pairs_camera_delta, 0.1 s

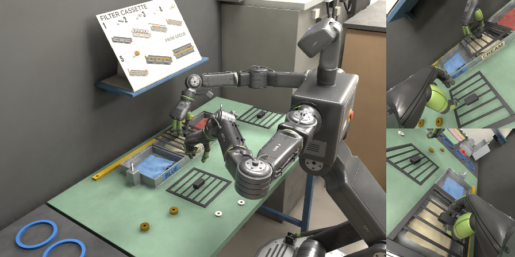R -45 14 1705, 3 87 49, -60 41 -69, 18, tips 15 31 124, 23 64 125, 6 64 125, -10 43 56, -22 42 51. L 17 104 1424, -2 85 52, 81 32 -49, 34, tips 15 -22 125, 24 -71 125, 7 -72 126, -10 -40 66, -22 -39 60. Base. Camera 915, -5 -88 -48

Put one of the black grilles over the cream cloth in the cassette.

R: position x=-4 y=+2 z=+4 rotation rx=-0.2 ry=+0.2 rz=-0.2 grip=-15 thumb thumb_x=+0 thumb_y=+7 thumb_z=-2 index index_x=-1 index_y=-4 index_z=-1 middle middle_x=+0 middle_y=-4 middle_z=-1 ring ring_x=+0 ring_y=+0 ring_z=+0 little little_x=+1 little_y=+0 little_z=+1 | L: position x=-5 y=+1 z=+4 rotation rx=-0.1 ry=+0.1 rz=-0.2 grip=+1 thumb thumb_x=+0 thumb_y=+0 thumb_z=+0 index index_x=+0 index_y=-1 index_z=+0 middle middle_x=+0 middle_y=+0 middle_z=+0 ring ring_x=+0 ring_y=+0 ring_z=-1 little little_x=+0 little_y=+0 little_z=-1 | base forward=+0 left=+0 turn_left=+0.0
